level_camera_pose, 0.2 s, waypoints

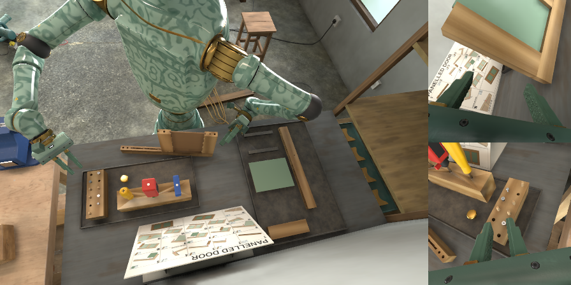R -406 803 254, 52 71 -48, -69 1 -73, 22. L 142 851 411, -59 15 -79, -13 95 28, 80. Base. Camera 961, 10 90 43, 99 -11 0
R399701314552571452431501427022 L535713353441515421487595528080 B500500500

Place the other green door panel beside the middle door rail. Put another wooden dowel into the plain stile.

R404707302552571452432500427022 L540712350428519433509598518104
